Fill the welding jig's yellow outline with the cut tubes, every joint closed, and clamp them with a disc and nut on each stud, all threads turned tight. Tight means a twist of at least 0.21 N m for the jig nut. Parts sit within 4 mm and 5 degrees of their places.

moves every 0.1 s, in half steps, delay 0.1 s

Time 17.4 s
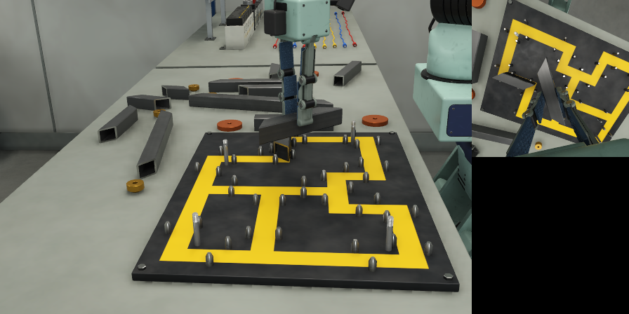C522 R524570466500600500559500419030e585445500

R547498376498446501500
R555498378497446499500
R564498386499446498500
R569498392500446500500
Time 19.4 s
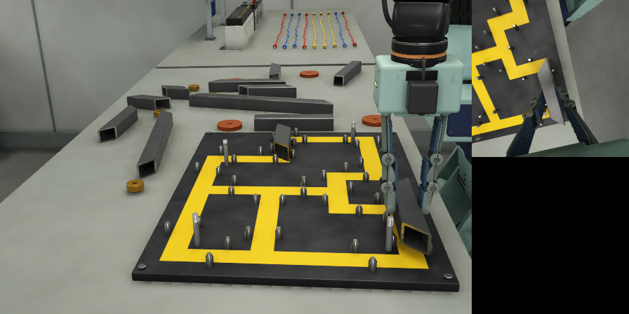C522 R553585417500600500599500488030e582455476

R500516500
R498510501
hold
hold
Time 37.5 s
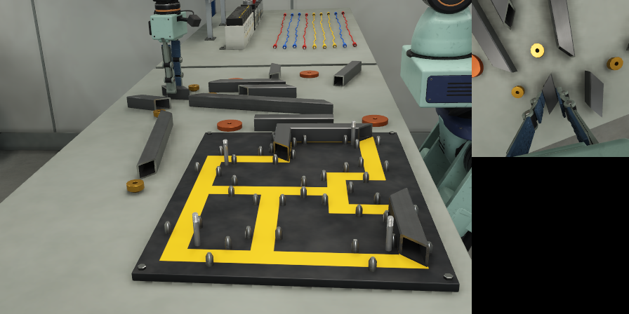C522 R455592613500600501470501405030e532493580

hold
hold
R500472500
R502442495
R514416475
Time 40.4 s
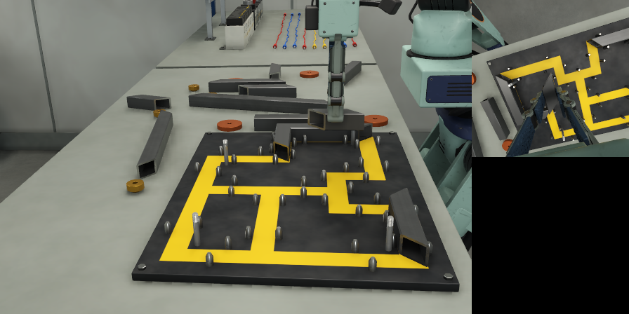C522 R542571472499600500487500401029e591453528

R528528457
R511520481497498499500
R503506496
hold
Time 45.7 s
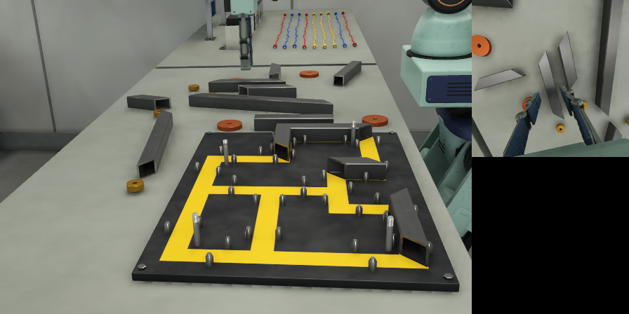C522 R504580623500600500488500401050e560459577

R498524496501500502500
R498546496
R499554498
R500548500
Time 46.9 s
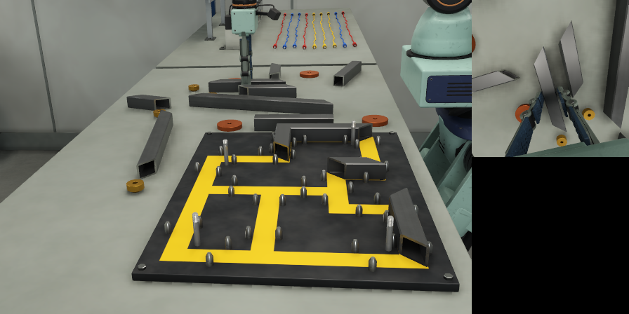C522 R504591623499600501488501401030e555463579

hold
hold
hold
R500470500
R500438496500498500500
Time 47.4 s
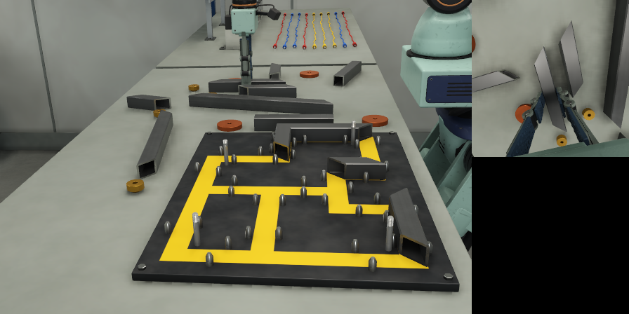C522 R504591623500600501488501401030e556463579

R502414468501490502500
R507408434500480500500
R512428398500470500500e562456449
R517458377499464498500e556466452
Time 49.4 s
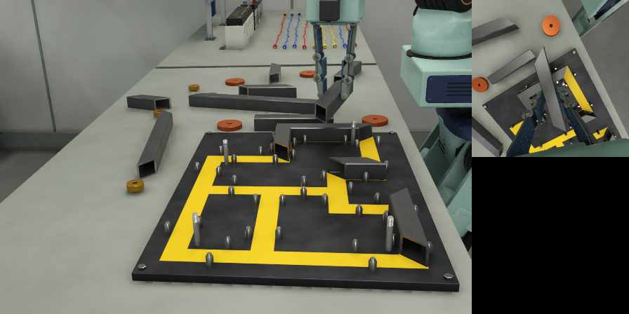C522 R547570501499600500595501468030e595445550

R555516426497470499500
R535526453497482499500
R515520481497492499500
hold
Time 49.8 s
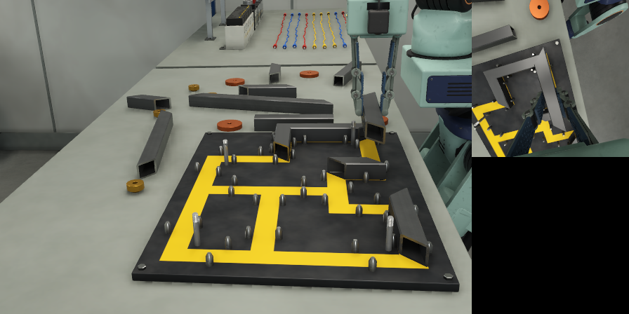C522 R557574487500600499599500487030e593446544

hold
hold
hold
hold
R498514501e497504486
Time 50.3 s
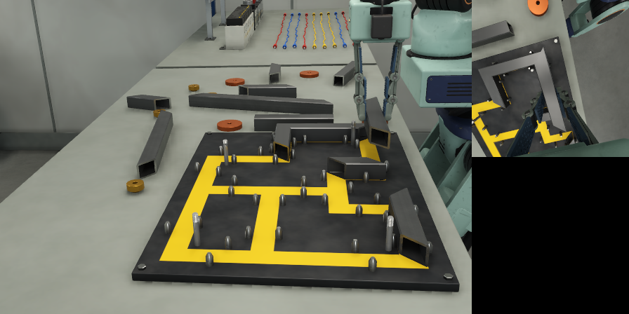C522 R557575487500600499599500488030e593446544

R498528501502500499500
R500532500
R498526501500500500500
R496522502
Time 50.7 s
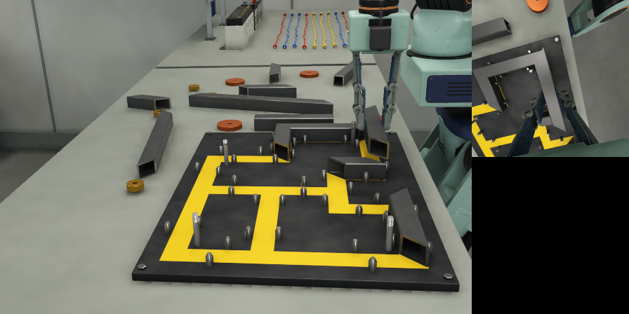C522 R557581487500600500599500488030e590448540

R494520501
R496520500
R500520500
R500514500
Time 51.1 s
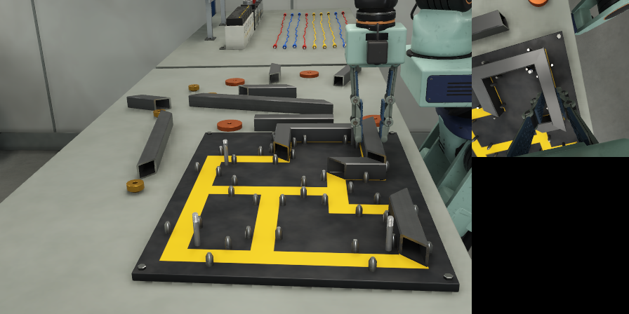C522 R556586487500600499599500488030e588450537

R500508500
hold
R500500500
R500498500
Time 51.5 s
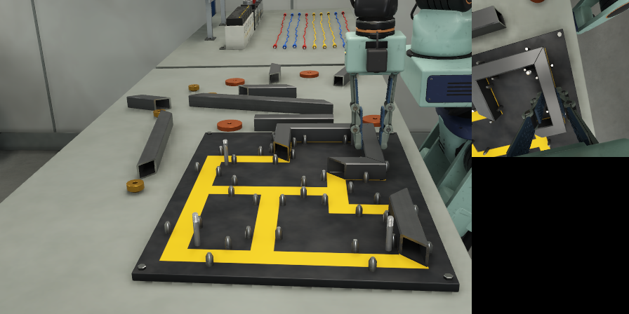C522 R556588487500600499599500488030e587451536

hold
R500500500500500500510
R500500500500500500508
hold
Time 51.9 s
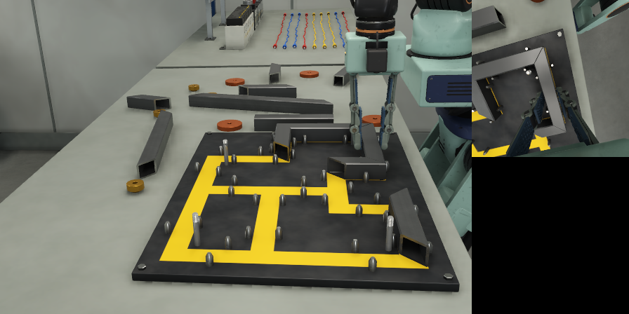C522 R556588487500600499599500488040e587451536

hold
R501496502
R501474502
R496450504500498500500
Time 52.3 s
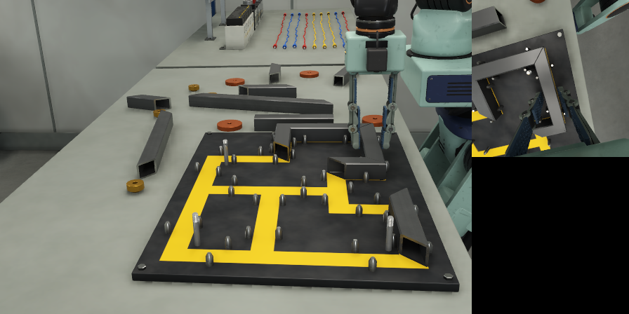C522 R556586487500600499599500488038e588450537

R472438525500492500500
R445442550500484500500
R420464569500476500500
R409490581500472500512
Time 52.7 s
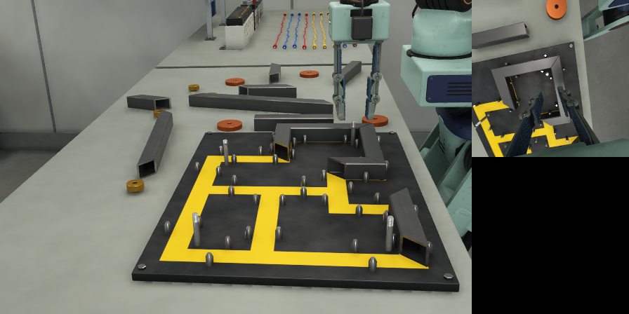C522 R545574497500600499600500500038e590446547

R404502586500472500500
R402500587500472500500
R404500586503470501500
R402500587503470501500
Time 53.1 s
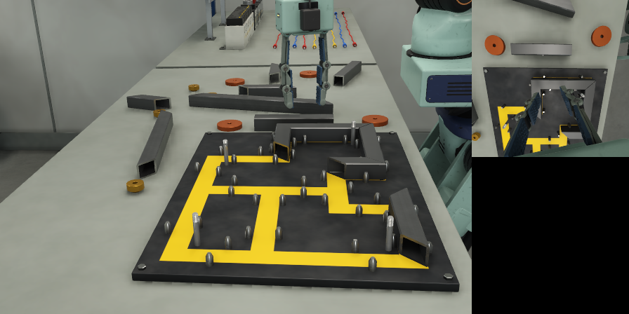C522 R524574516501600499598500521050e582448552

R403500584501472502500
R402500587501470502500
R402500587501470502500
R404500586501472502500e448526521
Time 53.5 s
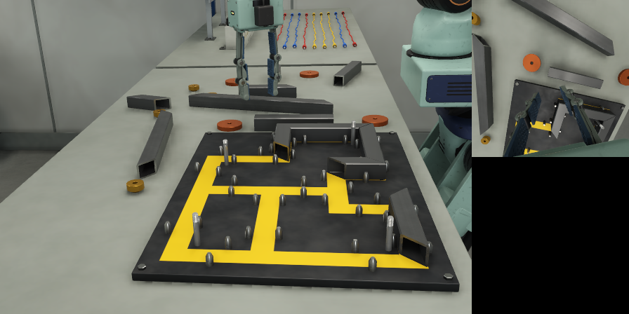C522 R502574535501600499590500543050e570452557

R406502585501472502500
R405500583501470502500
R402500587499470503500
R404500586500472504500
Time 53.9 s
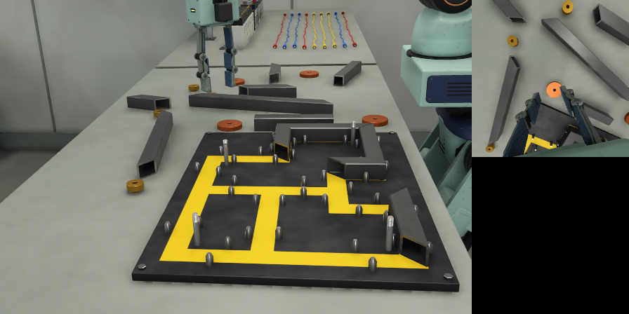C522 R481575554501600499579500562050e557461564

R404500586502472504500
R404500586501470502500
R402502587501470502500
R404502586501472502500
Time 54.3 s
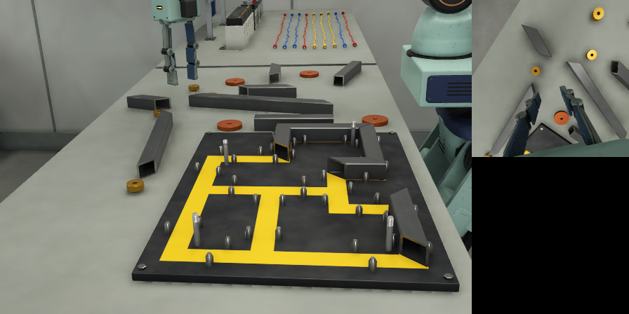C522 R460575573500600500563500578050e543475574

R414504574499476503500
R419506567499476503500
R437516554502480504500
R457528535502488504500
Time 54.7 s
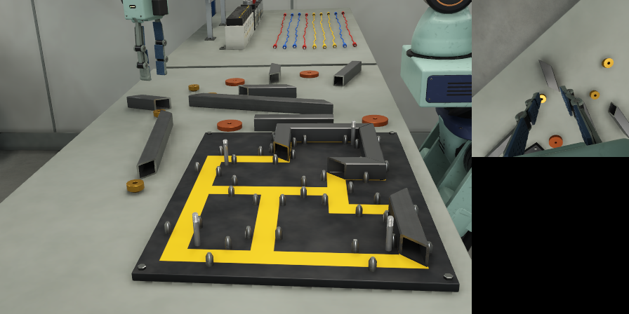C522 R443577588500600500548500588050e530497581

R476524519501494502500
hold
R497502499
hold
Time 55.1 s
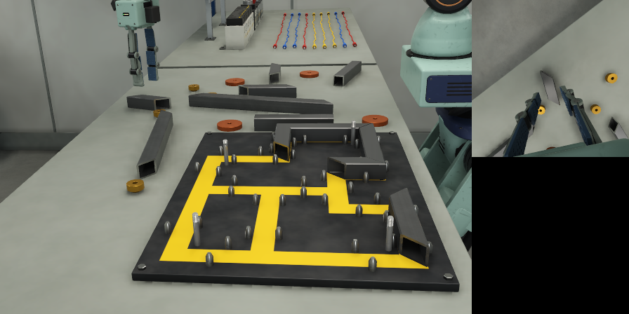C522 R440580590500600500546500589050e528505581

hold
R500514500
R502536499501498502500
R502552499
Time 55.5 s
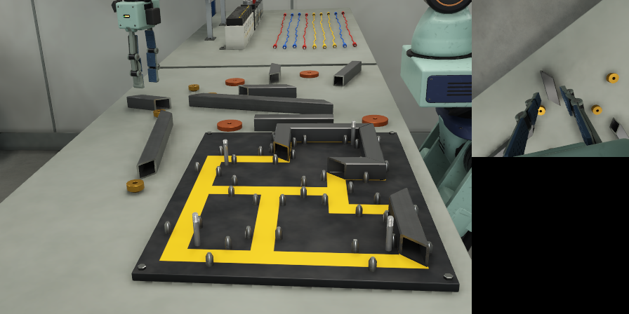C522 R440584590499600500545500589050e528504581

R500552500
R500538500
R500516500
hold
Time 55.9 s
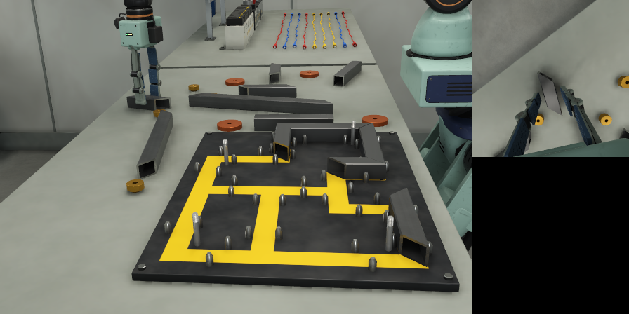C522 R441592590499600500545500589050e528506582

R500498500500500500460
R500500500500500500460
R499502498500500500460
R499500498500500500460
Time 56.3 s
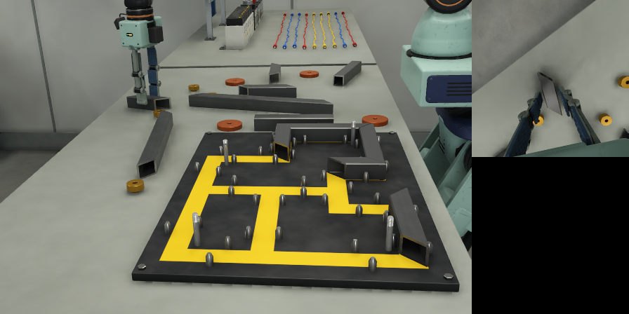C522 R441592590499600500545500589030e528505582

R500500500500500500470
hold
hold
hold
R500472500
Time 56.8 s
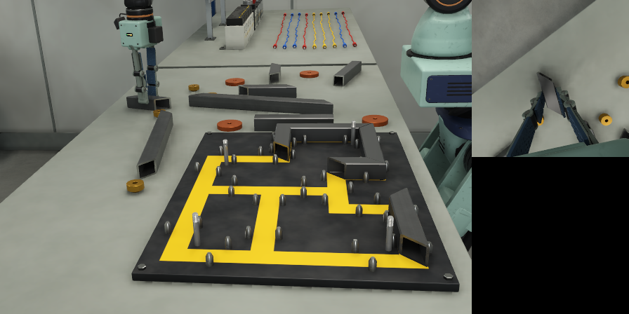C522 R441592590499600501545500589029e528505582

R503442496
R515414477500498500500
R533410450500496500500
R552428420500496500500
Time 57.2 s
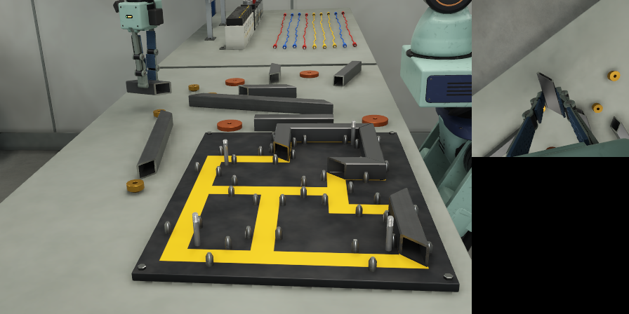C522 R444576585499600500544500590029e532493579

R566456400500494500500e552398456
R572480390499492498500e553414449
R573492392501492497500e548434453
R573498392499494498500
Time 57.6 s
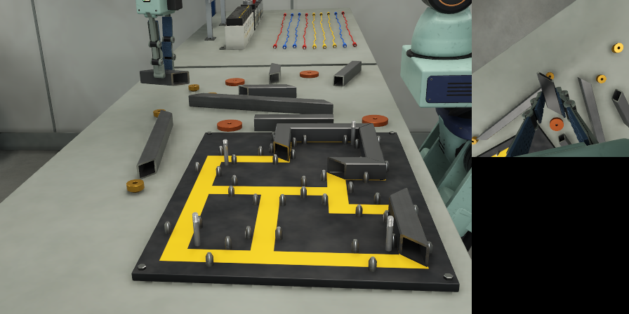C522 R459570562498600501539500592029e544473569

R572498390499494498500
R572498390499492498500
R572498393499492498500
R572498390499494498500
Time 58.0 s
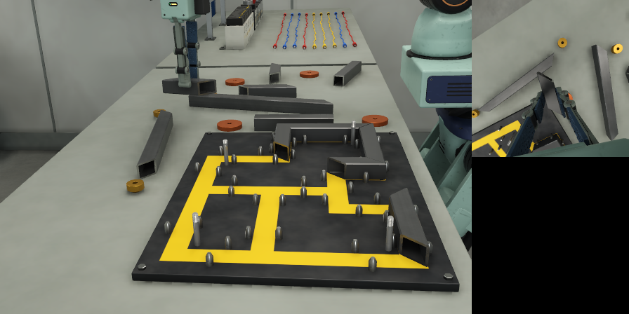C522 R475570538498600500534500594029e554464561

R572498390499494498500
R572498390499492498500
R572498390499492498500
R573498392500494500500
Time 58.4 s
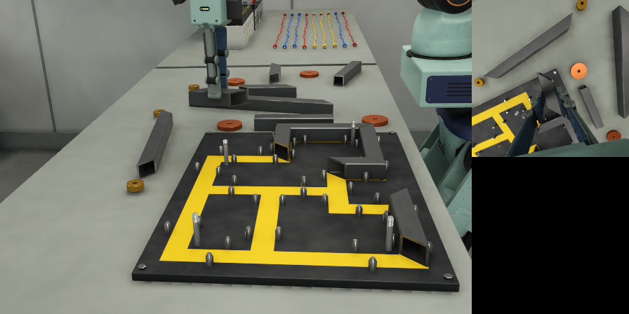C522 R492570513499600500529500596029e561459552

R572500390500494500500e526492453
R572498390499492498500e523496453
R574498389499492498500
R572498393500492500500
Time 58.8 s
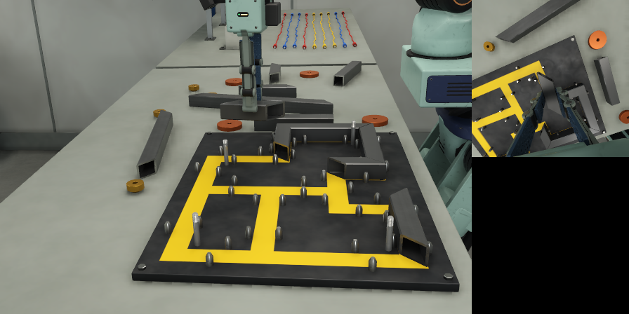C522 R508570489499600500524500597029e566458542

R572498390498492501500
R574500389497494499500
R574500389499494498500
R572498388500492500500
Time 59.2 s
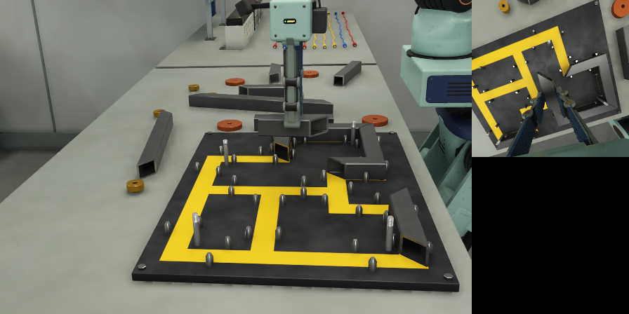C522 R524570465500600500519500598029e569461531

R571500391498492501500
R571502395498494501500
R565506403497494499500
R547518429
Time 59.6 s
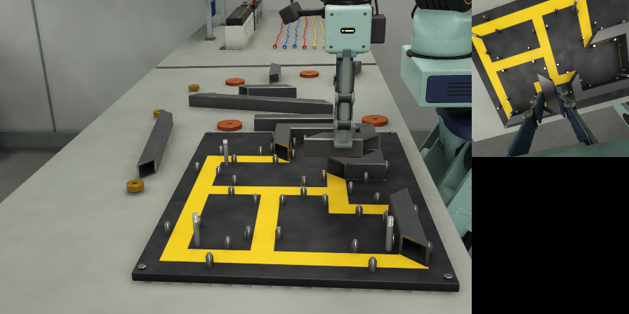C522 R540571441499600500513500599029e571468518

R527528460498498501500
R512518483498498501500
R502504495
hold
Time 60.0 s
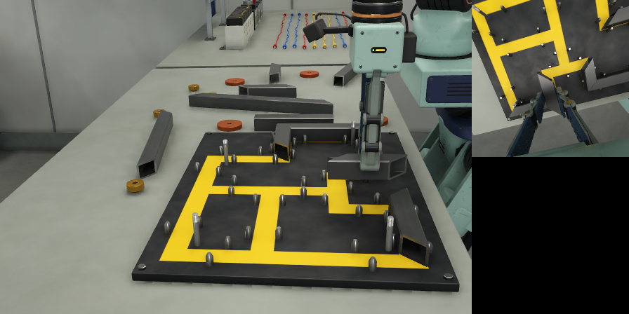C522 R544575436499600499512501599029e572471513

hold
R501514502
R501530502
R498534501
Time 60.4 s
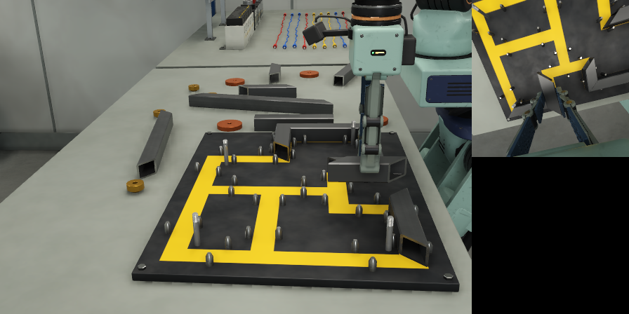C522 R544578436499600499512501599029e571472513

R500528500
R504524500
R506522499e504508489
R504522500e504508489
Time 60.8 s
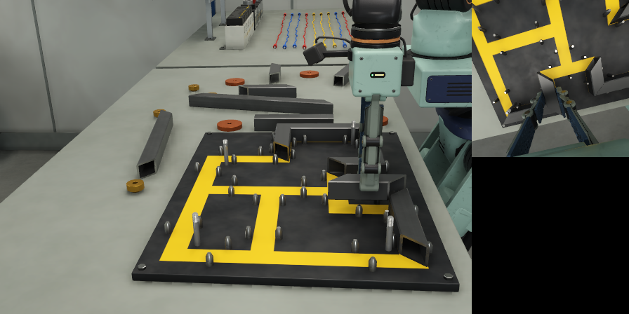C522 R544584436499600499512501599029e571474511

R502520499e500508491
R498516501500500500500
R500512500
hold
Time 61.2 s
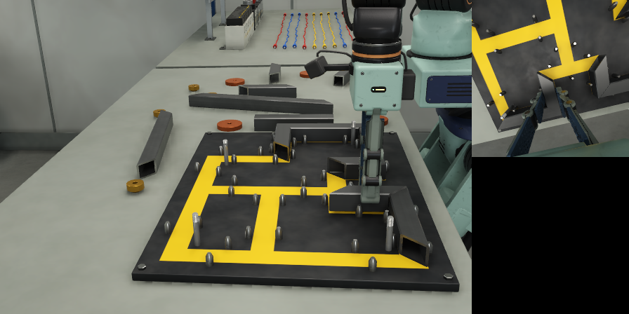C522 R545588436499600500512501599029e571476510

hold
R500500500500500500510
R500500500500500500508
hold
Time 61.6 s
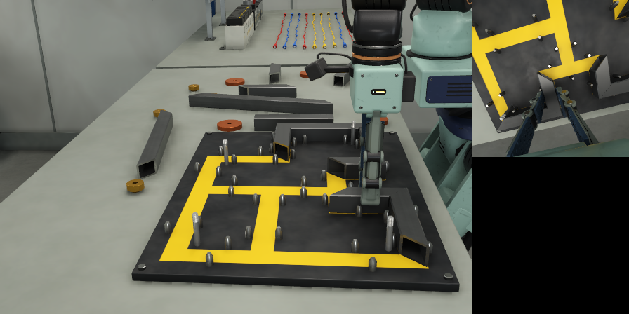C522 R545588436499600500512500599038e571476509

hold
R500496500
R500472500
R499448507500504500500
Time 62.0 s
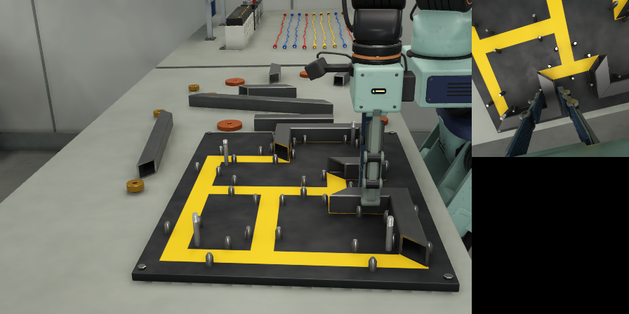C522 R545586436499600500512501599038e571475510

R489440541500522500500
R479446580500542500500
R473468607500556500500
R473490621499564498512
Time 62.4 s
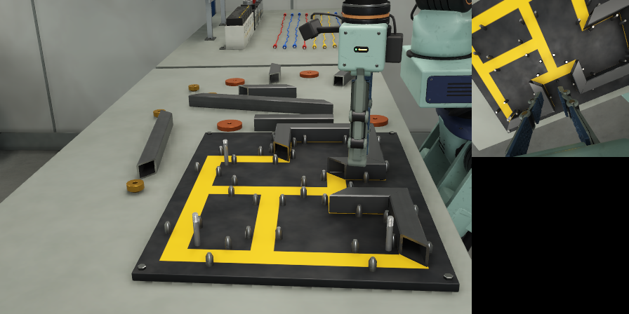C522 R541575451499600499539502592038e575463522

R471500626501568497500
R470500629502568499500
R472500628502568499500
R474500627502568499500
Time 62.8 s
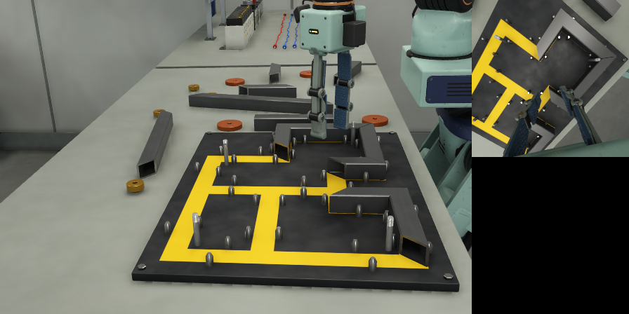C522 R534575479499600499580502560050e579454537

R474500627502566499500e527472545
R476500626502566499500
R477498628502568499500
R479500627502566499500
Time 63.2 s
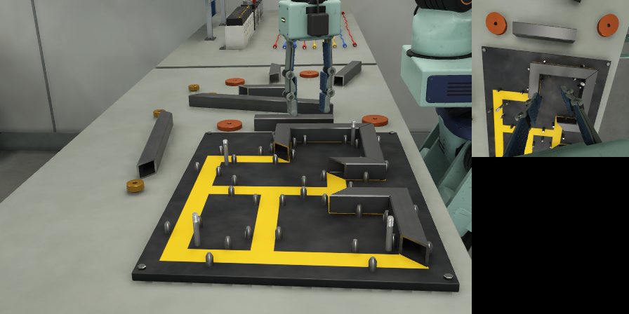C522 R528575507499600499599501513050e585448547

R479500629502568499500
R479500627502566499500
R479500629502566499500
R480500631502568499500
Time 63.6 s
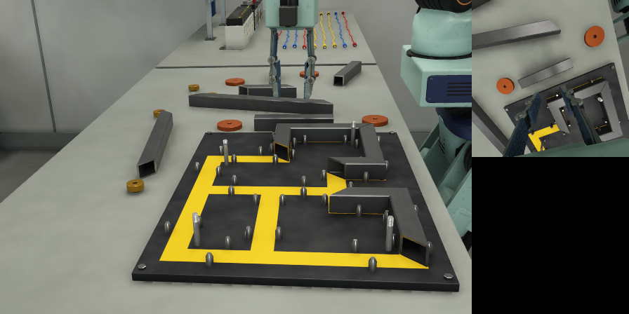C522 R524575536499600499592500462050e587446555

R482500630502568499500
R483500627502568499500
R484500629502568499500
R484500629503568501500
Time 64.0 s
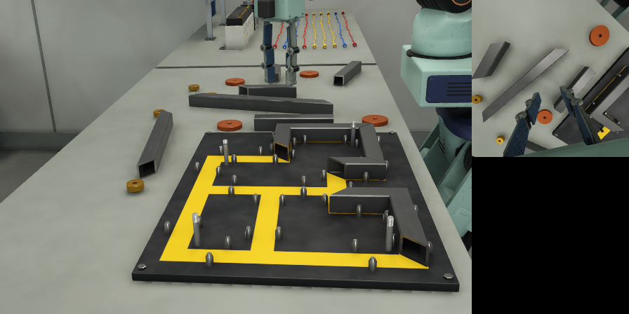C522 R520575565500600499560500420050e586446561

R484500629503568501500e475508513
R484500629502570499500
R486504623502566499500
R488510615503562501500
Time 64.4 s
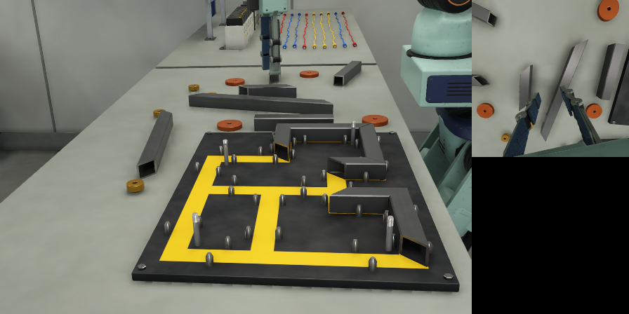C522 R517575593500600500512500401050e579448565

R491522585503546501500
R495528552503528501500
R497520521
hold
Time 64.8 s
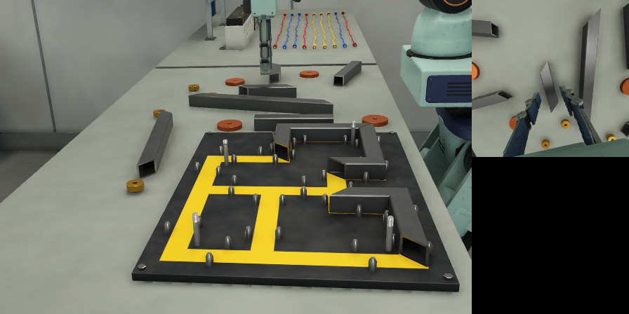C522 R516580606500600501488501401050e571451568

R501500497500500500500
R499500498
hold
R500504500
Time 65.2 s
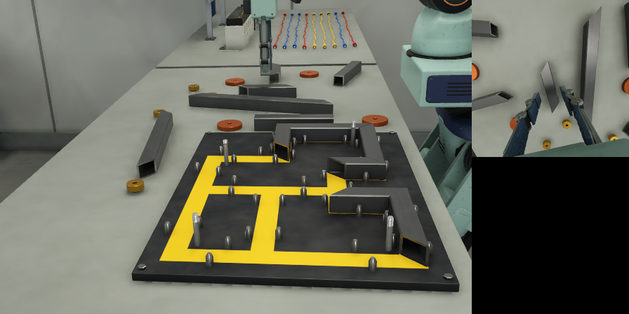C522 R516580606500600501488501401050e571451568

R500524500
R500546500500502500500
R499552498
R499544498
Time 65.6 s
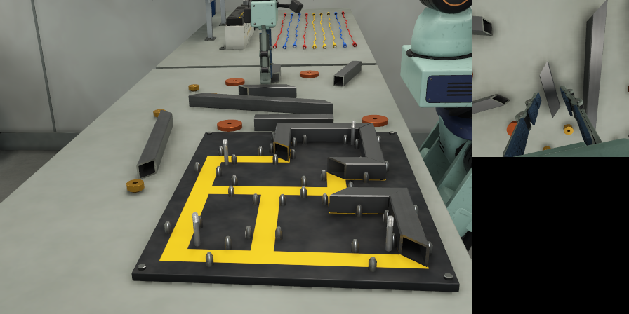C522 R516588606500600501487501401050e566454569

R500526500
R500508500
hold
R502500499500500500460
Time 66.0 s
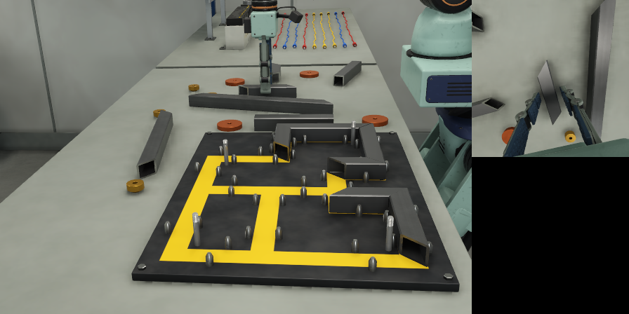C522 R516591605500600501487501401050e564456570

R500500500500500500460
R500500500500500500460
R500500500500500500462
hold
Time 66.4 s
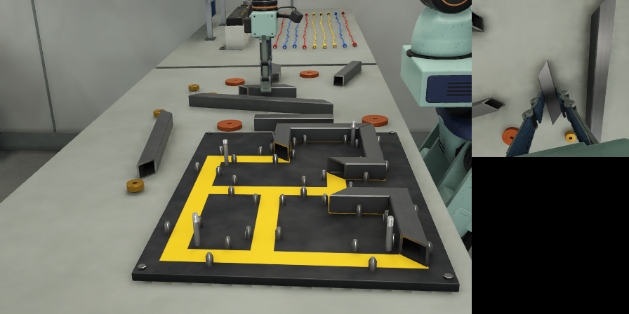C522 R516591606500600501487501401030e564456570

hold
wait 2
R500474500
R500446496
R496420478
